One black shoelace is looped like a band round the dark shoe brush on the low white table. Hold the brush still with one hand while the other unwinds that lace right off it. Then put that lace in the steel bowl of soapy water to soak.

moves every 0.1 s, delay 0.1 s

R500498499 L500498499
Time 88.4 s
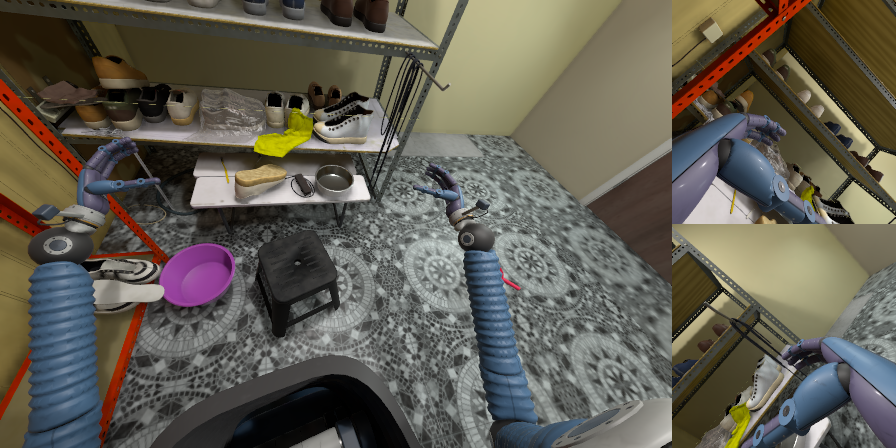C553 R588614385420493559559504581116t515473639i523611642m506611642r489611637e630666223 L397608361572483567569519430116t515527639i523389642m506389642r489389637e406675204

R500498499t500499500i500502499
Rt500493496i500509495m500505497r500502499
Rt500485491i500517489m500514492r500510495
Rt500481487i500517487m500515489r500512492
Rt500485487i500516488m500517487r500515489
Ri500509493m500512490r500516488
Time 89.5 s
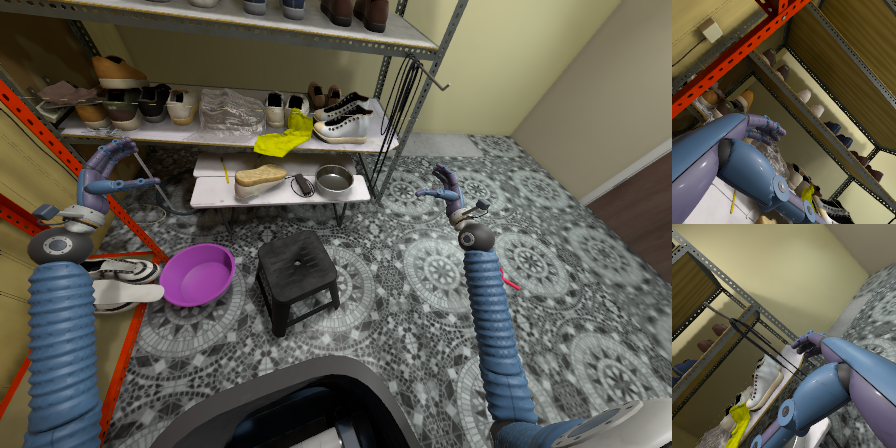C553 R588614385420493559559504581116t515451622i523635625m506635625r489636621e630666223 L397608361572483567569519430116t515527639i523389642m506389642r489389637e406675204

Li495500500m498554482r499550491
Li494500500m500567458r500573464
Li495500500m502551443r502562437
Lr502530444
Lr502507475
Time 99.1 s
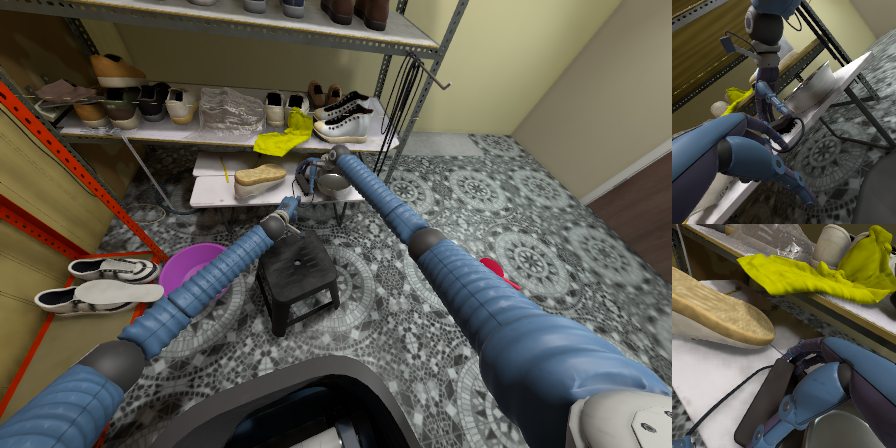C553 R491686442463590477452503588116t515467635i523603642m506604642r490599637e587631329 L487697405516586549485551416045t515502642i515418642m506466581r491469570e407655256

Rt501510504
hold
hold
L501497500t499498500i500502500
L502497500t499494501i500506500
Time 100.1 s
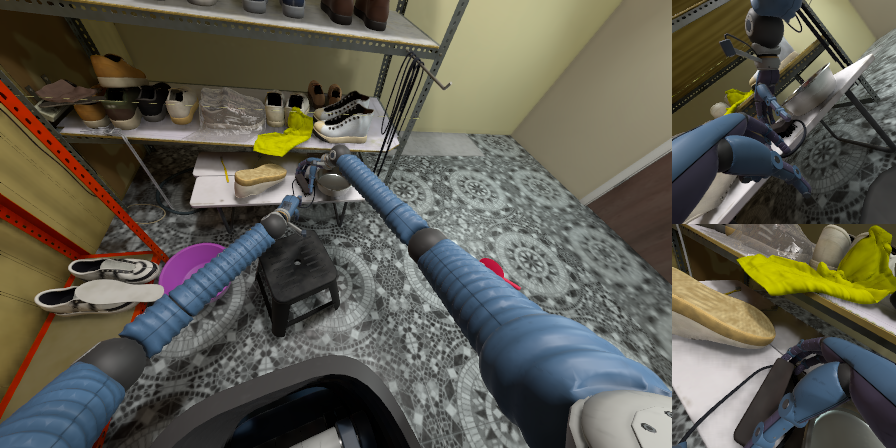C553 R491686442463590477452503588116t516467635i523604642m506604642r490599637e587631329 L488695406516586549485551415025t516488644i515431642m506464580r491469570e408655258

L508494512t499488500i500511500
L507498509t499489500i500506500
L506501505t499490499i500506499
L504502502t499496500i500505500
L501501501t499496500
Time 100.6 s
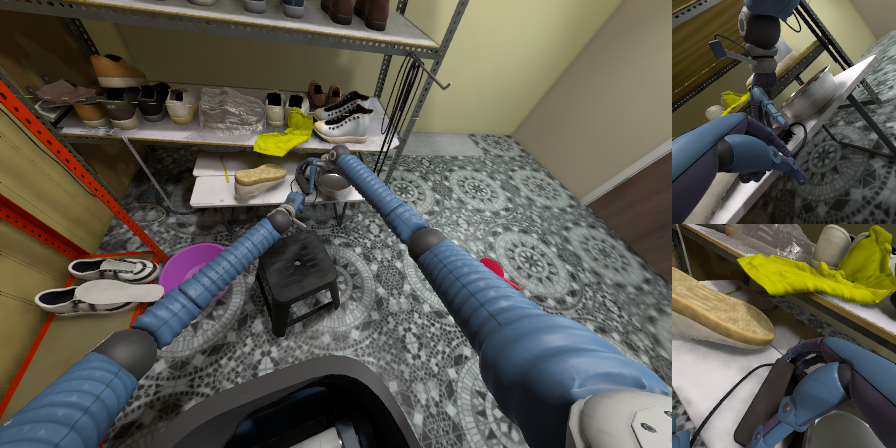C553 R490686442463590477452503588116t516467635i523604642m506604642r490599637e587631329 L492695410516586549485551415006t516475644i515442642m506465580r491469570e412654261

Lt499496500i501505499m500501499r500500499
Lt499499500i500501500m500501500r500501500
Li500502499r500500501
Lt499496500i500505498m500501499r500500499
Lt499501500i500501500m500501500r500499500
Lt499497500i500503499m500501499r500500499
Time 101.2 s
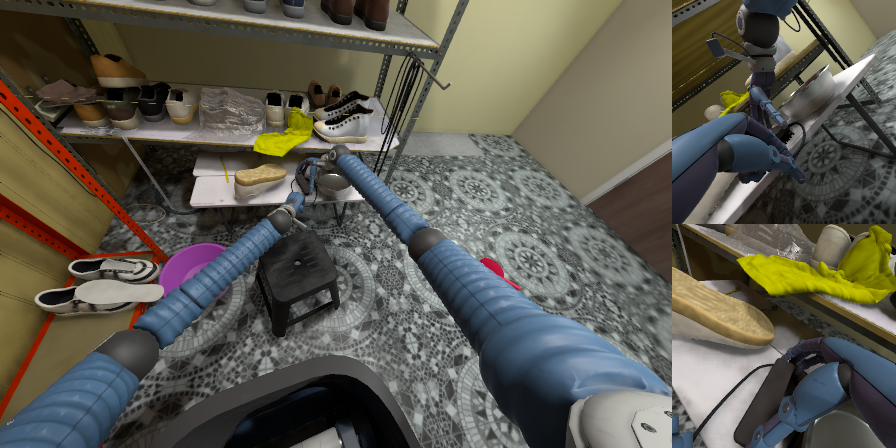C553 R491686442463590477452503588116t516467635i523604642m506604642r490599637e587631329 L492696410516586549485551415001t516473645i516448641m506465580r491469570e413654262

Lt498499499i499500501m500501501r500500501
Lt499497499i500503500
Rt499508504 Lt499496499i500503501
Lt499495499i500504500
Lt499495499i500504500
Lt499495499i500505500
Lt499495499i500505500
Lt498495499i500506499
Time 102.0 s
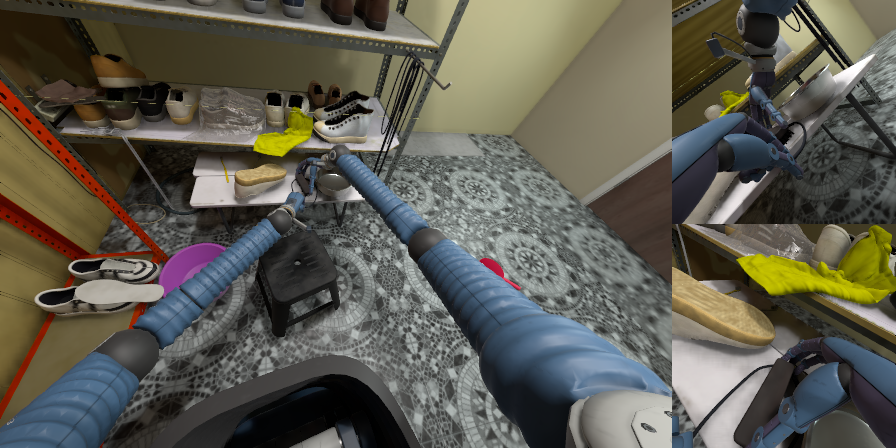C553 R491686442463590477452503588116t516466635i523603642m506604642r490599637e587631329 L492696410516586549485551415000t516468644i515452643m506465581r491469571e412654262

Li500507499
Lt499496500i501507497m500501499r500500499
Lt499491499i502511495m501501497r500500497
Lt500487499i503514493m501500496r500500496
Lr500500496
Lm500500496r500499496
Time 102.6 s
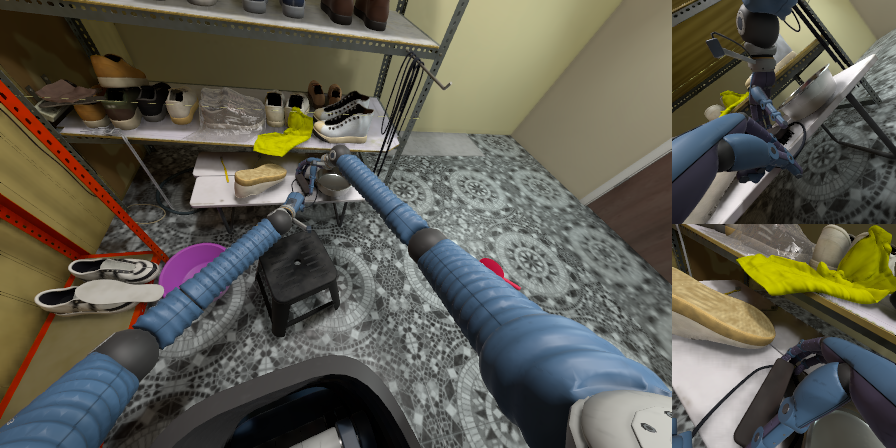C553 R491686442463590477452503588116t516466635i523603642m506604642r490599637e587631329 L492696410516586549485551415000t516466644i515456643m507465579r491468567e412654262

L500497499m500500496r500499496
L500497498m500500496r500499496
L499497498m500500496r500499497
L499497498m500500496r500499497
L499495496r500499497
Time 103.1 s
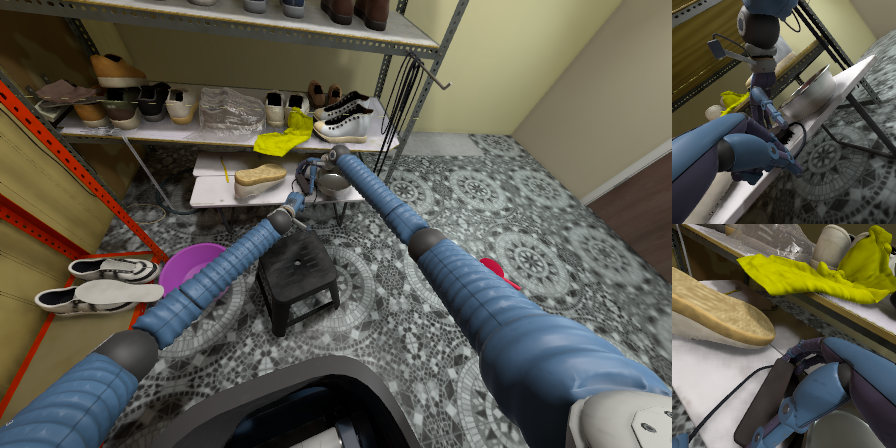C553 R491686442463590477452503588116t516466635i523603642m506604642r490599637e587631329 L492695410516586549485551415000t517466644i516455643m506464577r491467561e412654261

Rt499508503i500493501 L500493494m500500496r500499497
L499491491r500498498
L499488488501500500500m500500496
L499486484501501501500
L499484480501502501500m501500496e485499492
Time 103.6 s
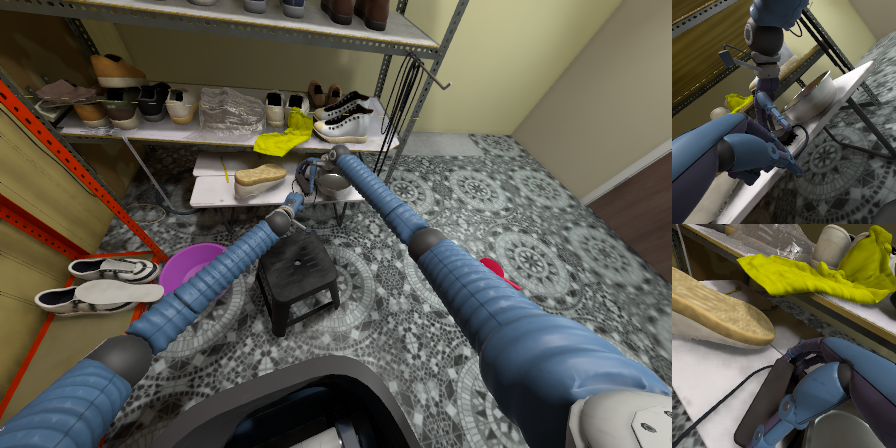C553 R491686442463590477452503588116t515466634i523603643m506604642r490599637e587631329 L491691405516585549484552416000t517466644i516455643m506464575r491465558e408655258

L499481477502502502500e482499490
L500479475502503502500m500500496
L500478474502503502500m500500496
L499473476502503502500
L499467479502503502500m500500496
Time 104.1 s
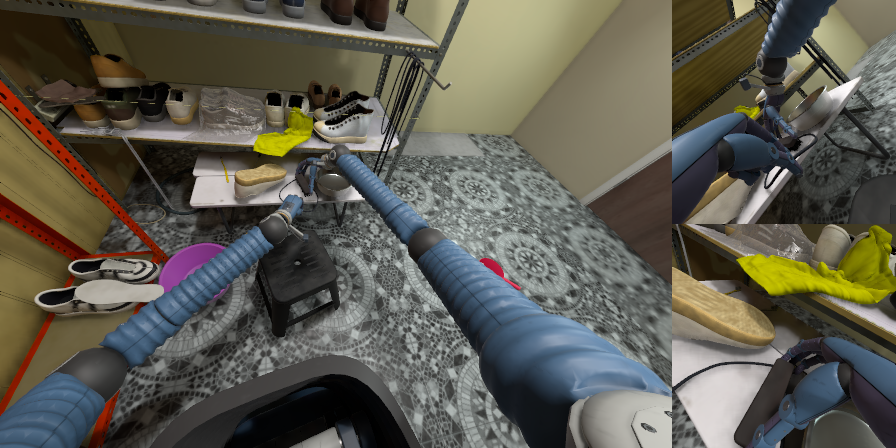C553 R491686442463590477452503588116t515467635i523603643m506604642r490599637e587631330 L491682393515584552479554418000t517466644i516455643m506464573r491464558e400655253

L497460485e481489502
L497455489e482485507
L495452491m501500496e483483510
L496450492e485483511
L496450493e486483512
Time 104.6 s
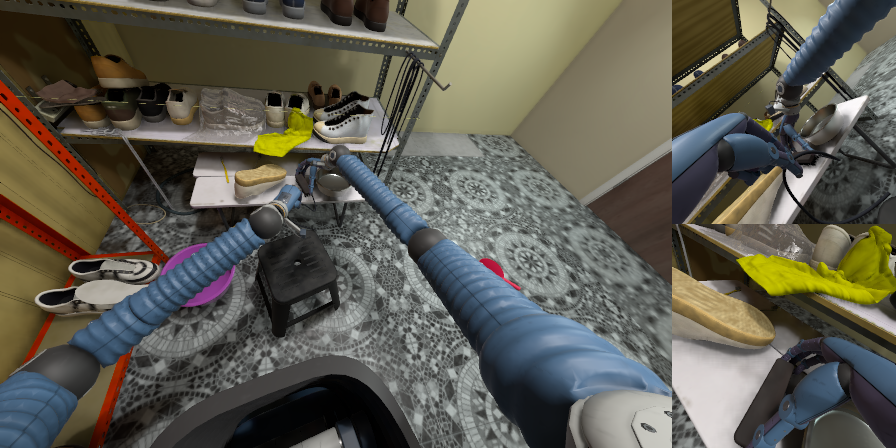C553 R491686442463590477452503588116t515467635i523603643m506604642r490599637e587631330 L489660387515584553476555420000t517466644i516455643m506464571r491464558e391649253

L496450493m500500496e487483513
L496452493e488484513
L497458493e491485511
L497467494m500499496e493488509
L498476496e496491506
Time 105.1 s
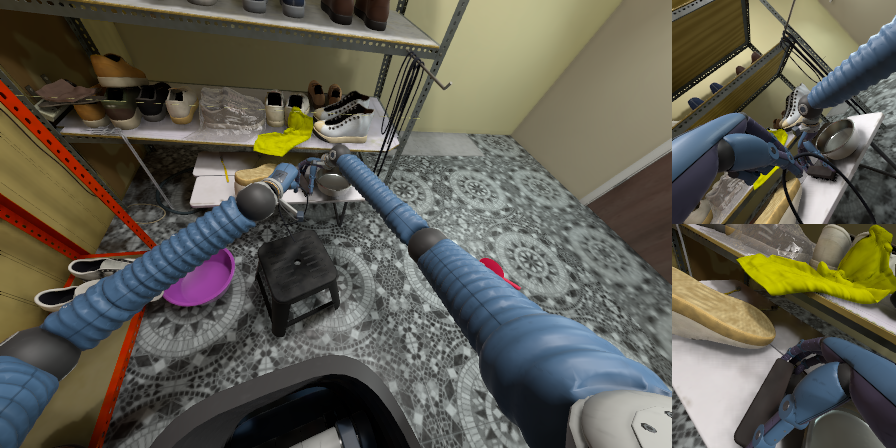C553 R491686442463590477452503588116t515467635i523603643m506604642r490599637e587631330 L488637383515584552476555420000t517466644i516455643m506464569r491464558e384640259

Rt501507504m499497501 L499488498e498496503
L499493500
hold
hold
hold
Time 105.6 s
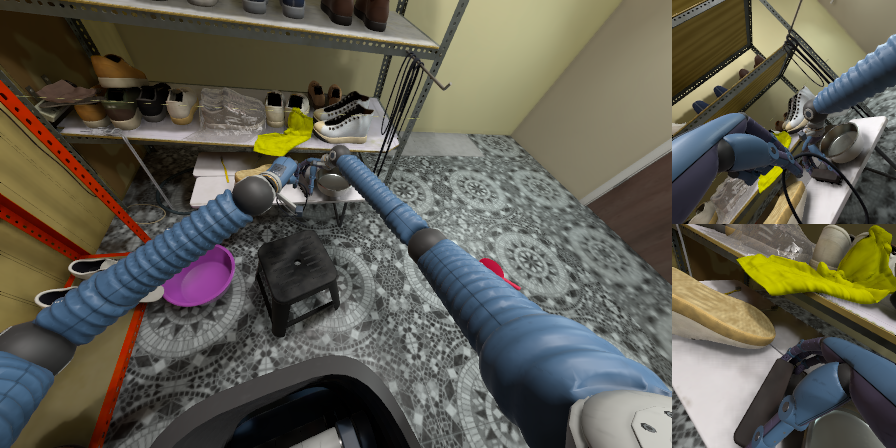C553 R491686442463590477452503588116t516466635i523603643m506604643r490599637e587631330 L487633383515584552476554419000t517466644i516455643m506463568r491464558e383638261

L500498499
hold
hold
hold
hold
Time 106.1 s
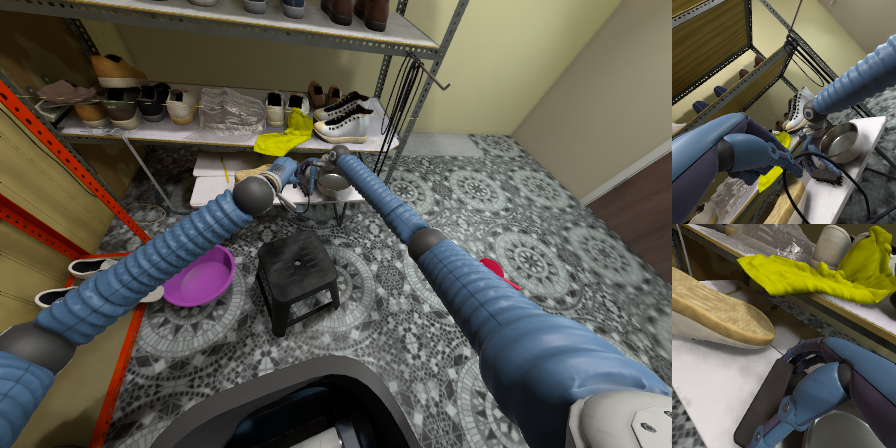C553 R491686442463590477452503588116t516466635i523603643m506604643r490599637e587631330 L487633383515584552476554420000t517466644i516455643m506463568r491464558e383638261

hold
Rt500505503i500495500m500498500 L500497499
Rt500501501i500499500m500499500
Rt500500499i500501500m500501500 L499495499
R500497499t500500499r500501500 L499494500
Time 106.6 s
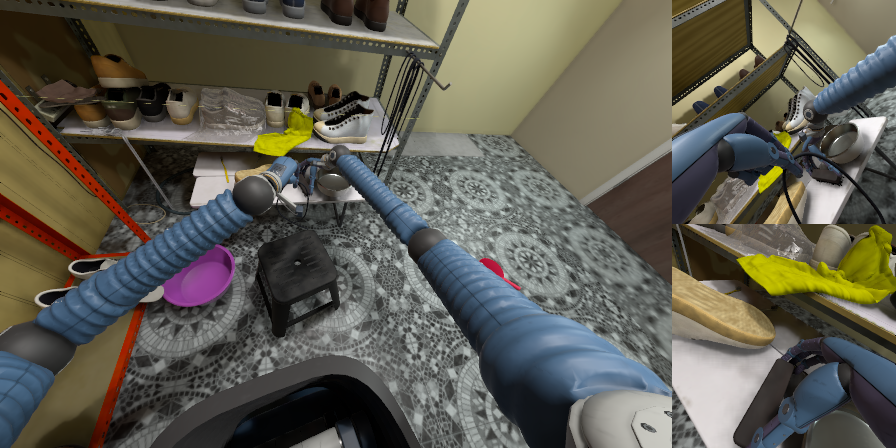C553 R491686442463590477452503588116t516465634i523604642m506604643r490599637e587631329 L487632383515584552476554420000t517466644i516455643m506463568r491464558e383638261

R500494499t500500499i500501500m500502500r500502500 L500492500
R501491498t500499499i500501500 L501491502
R505485496t500496497i500504500m500504500r500504500 L502489505501500500500
R509480493t500490493i500511497m500511497r500510500 L503487509
R514474489t500489491i500516493m500516493r500515497 L505485513501500500500
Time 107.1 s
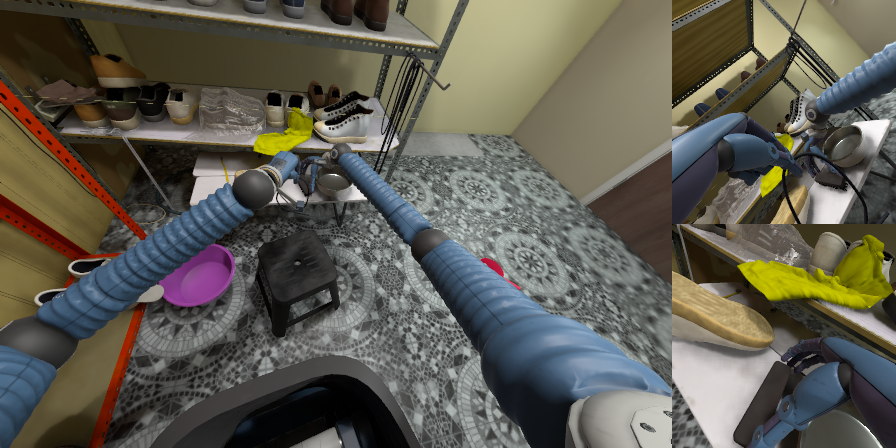C553 R493681440463590477452502588116t516460630i523609642m506610642r490604638e591631329 L488628385515584553476555420000t517466644i516455643m506463568r491464558e384636264

R520470485t500491492i500516491m500515491r500516495 L507483517
R528467482502501500500t500495496i500511493m500510493r500512494 L509483522501500499500
R534468479504502500500r500511493 L511483526502500499500e515489522
R540472478505503499500t500500501 L514483530
R543474479507504499500t500501502 L516485533
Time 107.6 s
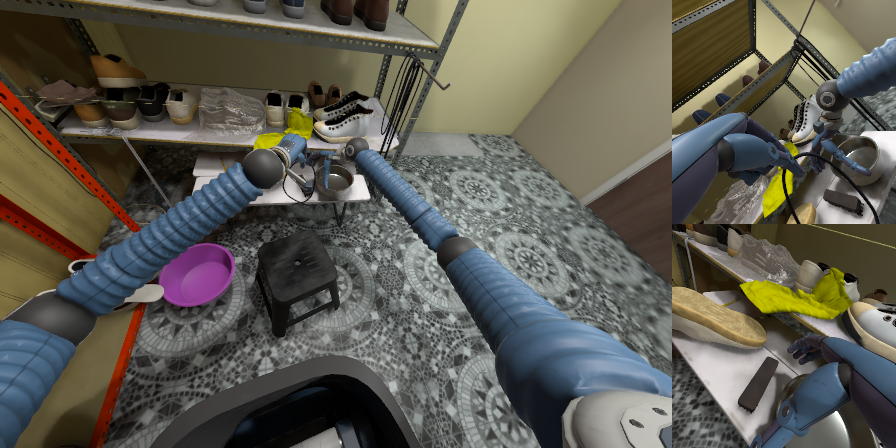C553 R506668432463591482454499589116t516451623i523626633m506626633r490624630e607630324 L493621396516582554477557421000t517466644i516455643m506463568r491464558e389632272

R546476480510506499500t500502502 L519487536501500500500
R548480480511507499500t500502502e553495469 L521490538
R549481480512507499500t500502502 L524492540
R549481481513507499500t499502503 L526494542e536485527
R549481481513507498500t499503503 L528495543e539483527
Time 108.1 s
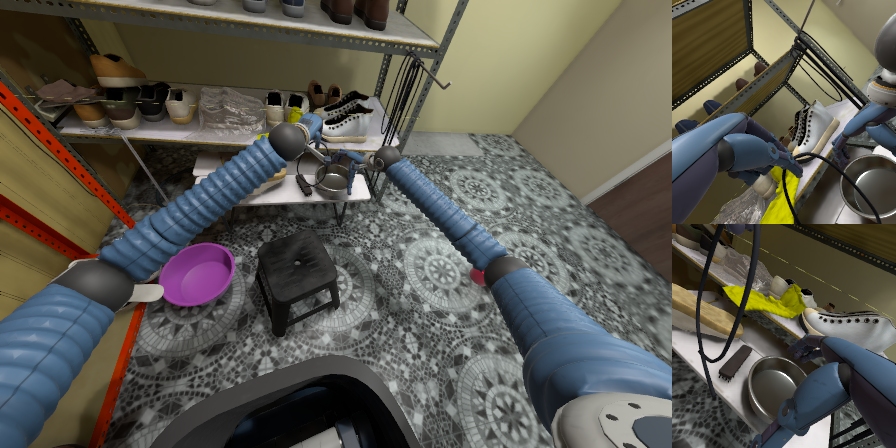C553 R533656422464593508466479592116t516455627i523626633m506626633r490626628e641627304 L505616419516582554476557421000t517466644i516455643m506463568r491464558e406622290

R549482481512507498500 L528495544e541481526
R549483481512508498500t500502501 L528497544e543481525
R549483481513508499500 L527499542e538473526
R547483482513507499500 L525504538e529465525
R544483483512506498500 L521507533e524462522
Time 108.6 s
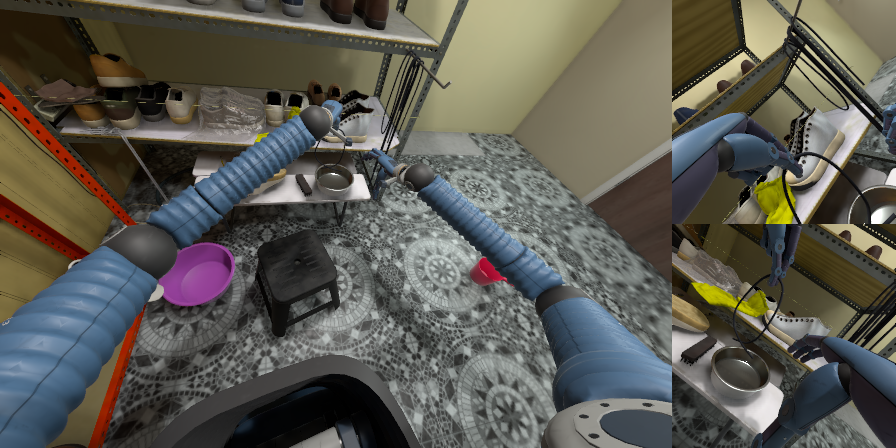C553 R559647414469589535478458588116t515457629i523626633m506626633r490626628e661621282 L520616441516582554476557421000t517466644i516455643m506463568r491464558e424608304

R538486485510506498500 L516514526e521468517
R531489488508505499500 L512522520501500499500e519475513
R521492492505504499500 L506530513e514484508
R513494495503502499500 L503533505e510491505
R506496497 L500538497e505496502
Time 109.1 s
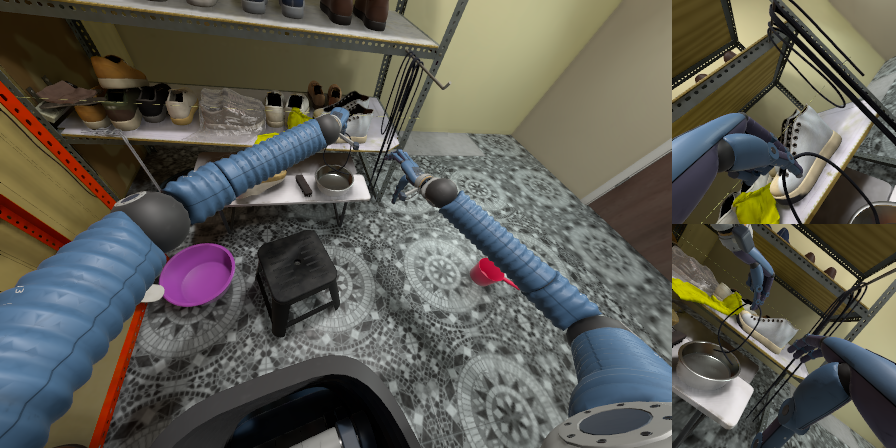C553 R573643410474584547484448584116t515458629i523626633m506626633r490626628e667621270 L525628451516582555477558422000t517466644i516455643m506463568r491464558e430597310

L498540492e501500501
R500497500 L497540487e500511496
L497540484e501524491
L496539482e501530488
L495538482e501530487
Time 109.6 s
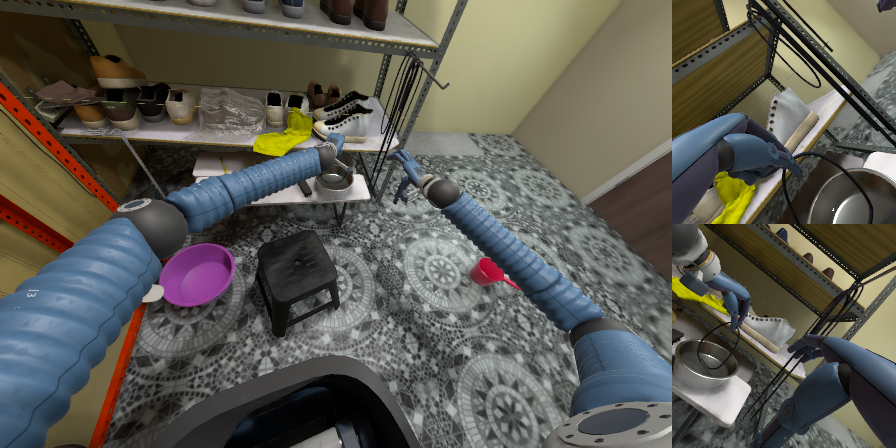C553 R574643409474584548484447584116t515458629i523626633m506626633r490626628e668621268 L524652445516582555477558422000t517466644i516455643m506463568r491464558e428604306

L496537483e503529487
L497535486e506527487
R500498499 L498533489e509525489
L498530492e512522490
L499526495e514518492
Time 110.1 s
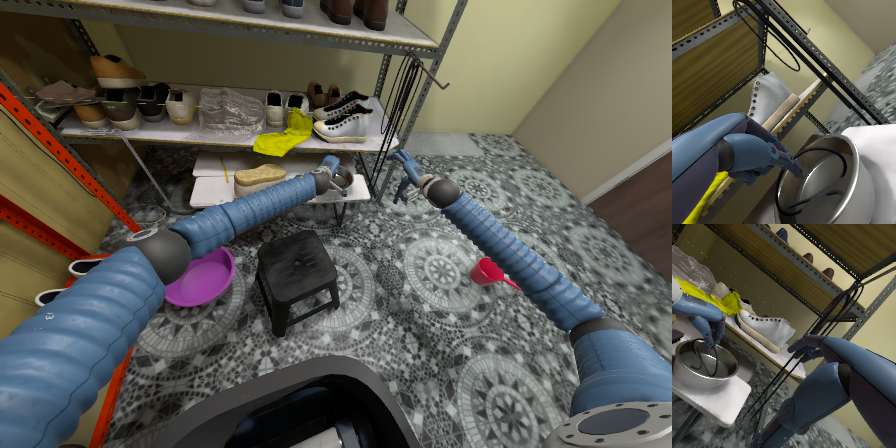C553 R575643410474584548484447584116t515458629i523626633m506626633r490626628e668621268 L523670439516582555477558422000t517466644i516455643m506463568r491464558e428615301

L499521498e515514494
L500517498e514509497
L500513499e511504499
L499508499e509500501
L499504499e507498502
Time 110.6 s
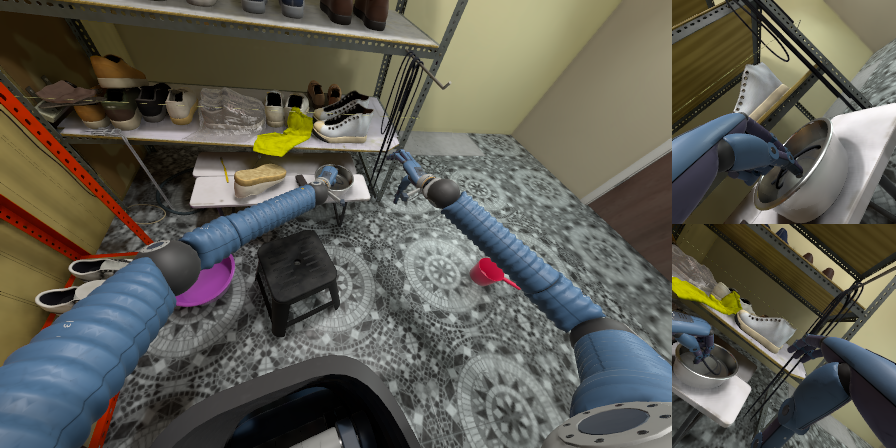C553 R575643409474584548484447584116t515458629i523626633m506626633r490626628e668621268 L523680438516582555477558422000t517466644i516455643m506463568r491464558e432620298

L500500500e507498502
hold
hold
hold
hold
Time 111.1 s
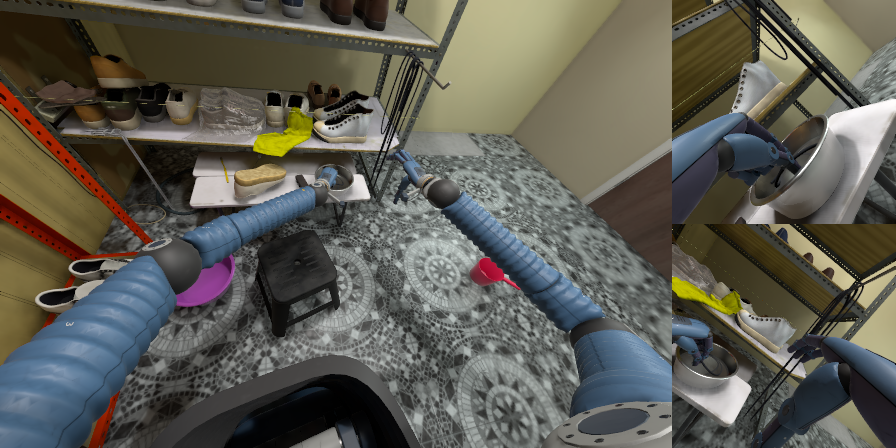C553 R575643410474584548484447584116t515458629i523626633m506626633r490626628e668621268 L523682438516582555477558422000t517466644i516455643m506463568r491464558e432620299

hold
hold
R499498499
R498497499
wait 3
Lt499490499i501509495m501500499
L500497499t498501500i499497498m501500502r500502505
Lt498514501i499483500m500502508r500502506
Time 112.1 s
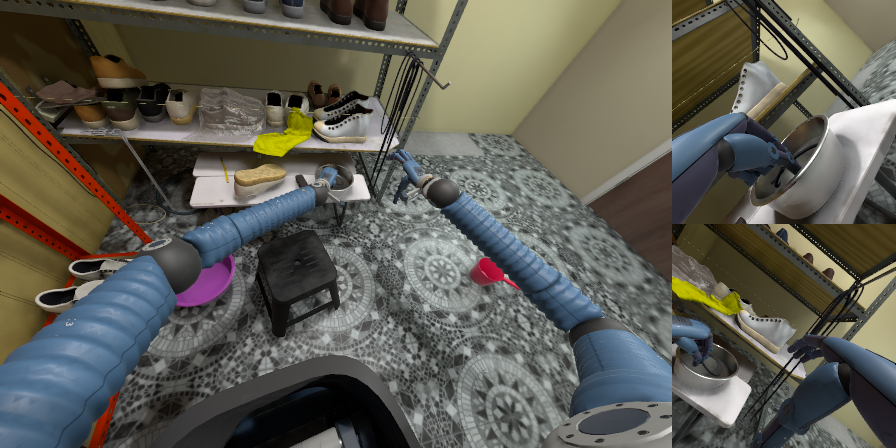C553 R574642409474584548484448584116t515458629i523626633m506626633r490626628e668621269 L523682438516582555477558422000t517466644i516455643m506463568r491464558e432620299

Lt498519501i499479500m500502511r500504509
L499497499t498518500i500481500r500502508
Lt498509500i500492500m500500507
Lm500500503r500500503
Lm500500503
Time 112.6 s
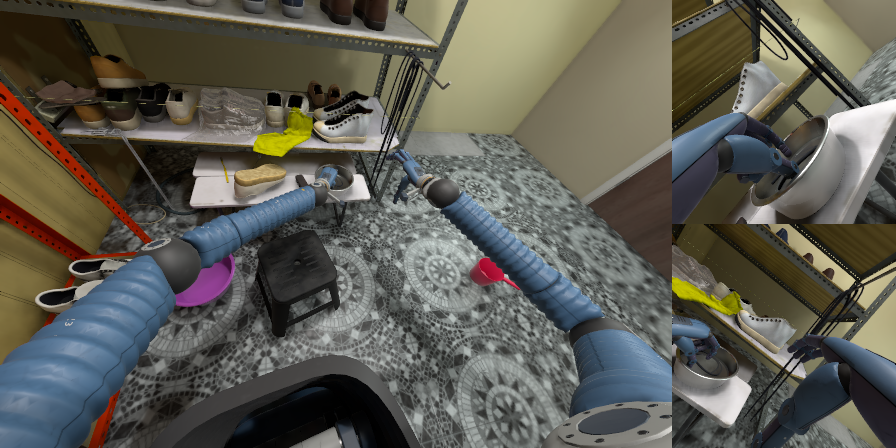C553 R574642409474584548484448584116t515458629i523626633m506626633r490626628e668621269 L523681438516582555477558422019t516483645i515433642m506466577r491468569e432620299

R500498500 L500497500
L500496500
L500494500
L500492501
L500488501
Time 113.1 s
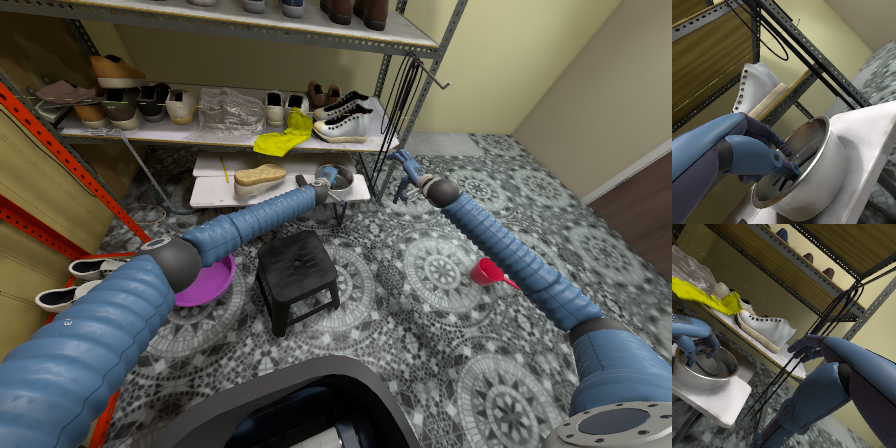C553 R574643410474584548484447584116t515458629i523626633m506626633r490626628e668621269 L523680439516582555477558422020t516484645i515433642m506466578r491469570e432619299

L500482500
L499475499
L498469497e489484507
L495466491e481483506
L490465484e472484502
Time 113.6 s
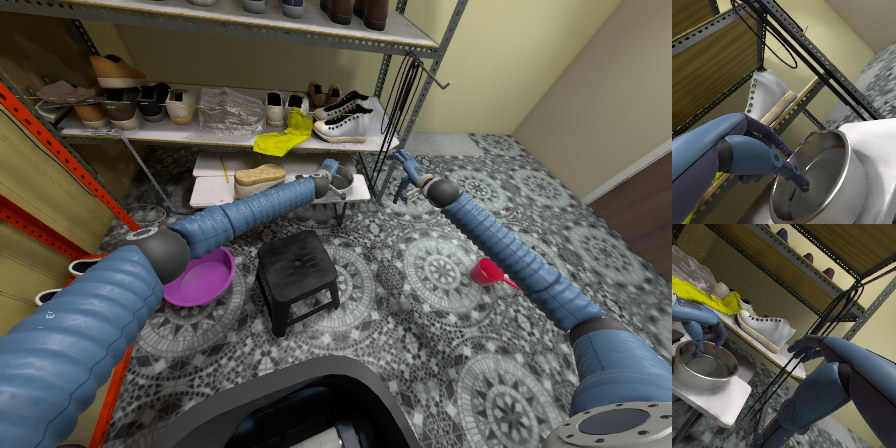C553 R574643410474584548484447584116t515458629i523626633m506626633r490626628e668621269 L522669438516582556477558422020t516484645i515433642m506466578r491469570e427614301

L484467476e464488497
L480466469500500500500e457489493
L476467463e454490490
L475467461e454489488
L476469462e458489487
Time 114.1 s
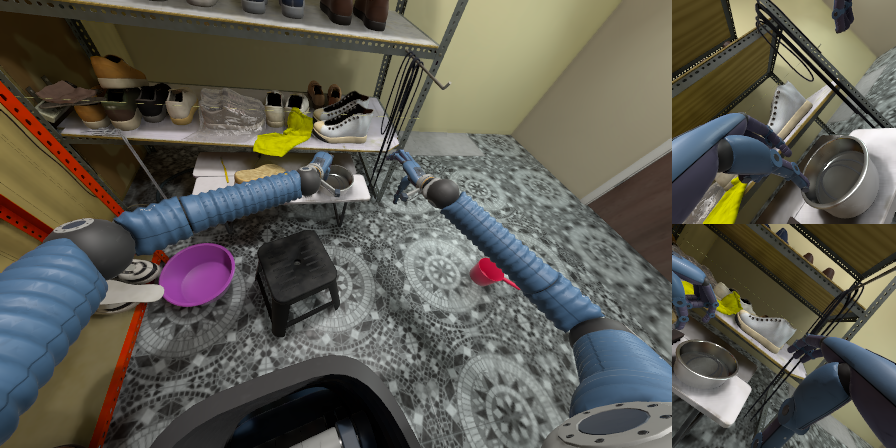C553 R574643410474584548484447583116t515458629i523626633m506626633r490626628e668621269 L511651421516581556477558422020t516484645i515433642m506466578r491469570e400606297

L479473466e465490488
R500498499 L483478474e474492491
L489485483e484494494
L494491490
hold
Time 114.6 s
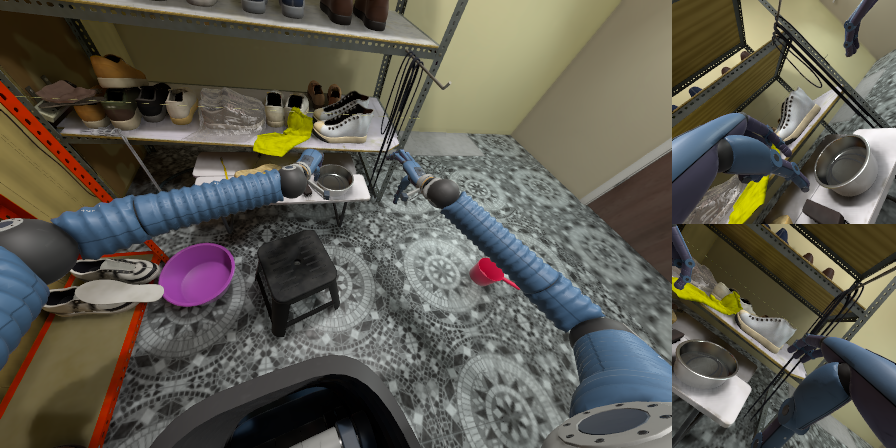C553 R575643410474584548484447584116t515458629i523626633m506626633r490626628e668621269 L504642410516582556477558422020t516484645i515433642m506466578r491469570e387602293

hold
hold
L499498499
hold
hold
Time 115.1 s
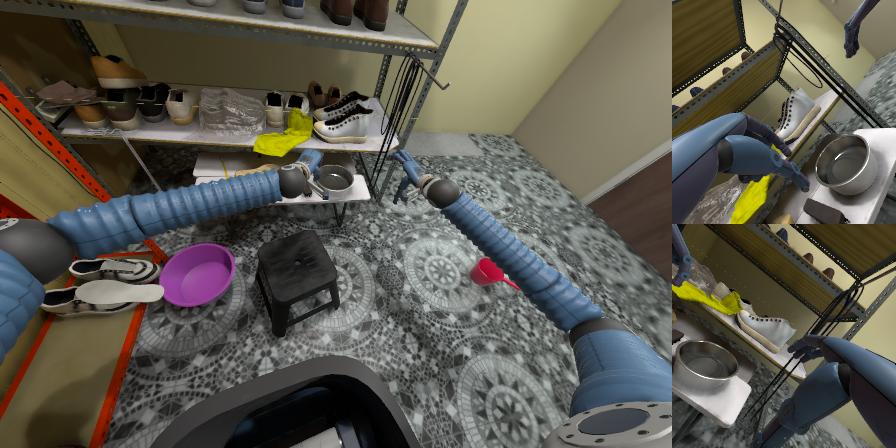C553 R575643410474584548484447584116t515458629i523626633m506626633r490626628e668621269 L504642409516582555477558422020t516484645i515433642m506466578r491469570e387602293

R499498499
hold
hold
hold
hold
hold
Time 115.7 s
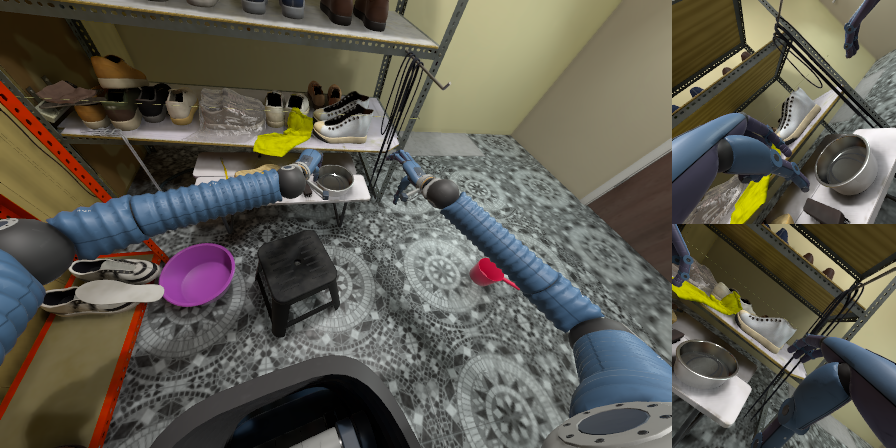C553 R574643410474584548484447584116t515458629i523626633m506626633r490626628e668621269 L504642409516582555477558422020t516484645i515433642m506466578r491469570e387602293

hold
hold
hold
hold
hold
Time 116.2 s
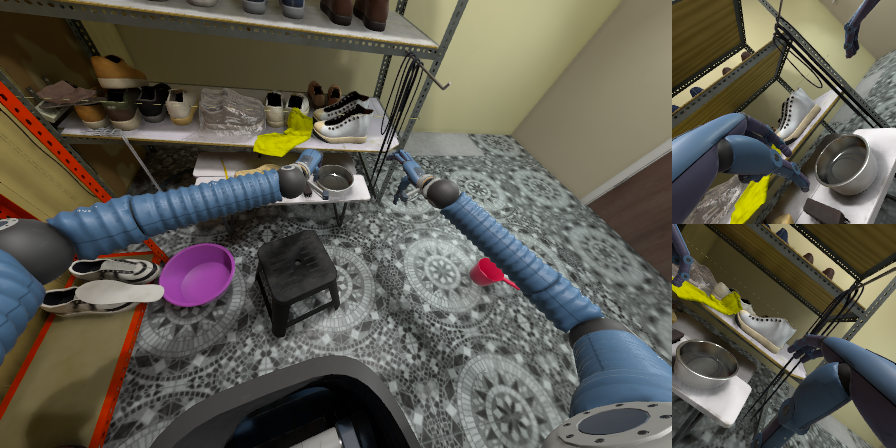C553 R574643410474584548484447584116t515458629i523626633m506626633r490626628e668621269 L504642409516582555477558422020t516484645i515433642m506466578r491469570e387602293

done
